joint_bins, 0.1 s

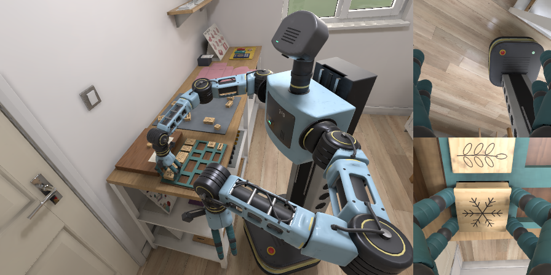R joints 90 18 -105 62 -83 77 75, 578 -115 37, 0 0 -100, -84 54 0, 49, tips 18 -32 131, 19 33 131, -19 33 131, -19 -32 131. L joints 101 68 -90 113 98 -98 135, 431 287 180, 0 0 -100, 0 -100 0, 112, tips 19 66 131, 19 -66 131, -19 -66 131, -19 66 131. Torso joints 663. Base. Camera 464 582 777, -9 -77 -64, -97 22 -12

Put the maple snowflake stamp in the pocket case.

128 128 128 128 128 128 128 78 128 128 128 128 128 128 128 128 128 128 128 128 128 128 128 128 128 128 128 255 128 128 128 128 128 128 128 128 128 128 128 128 128 128 128 128
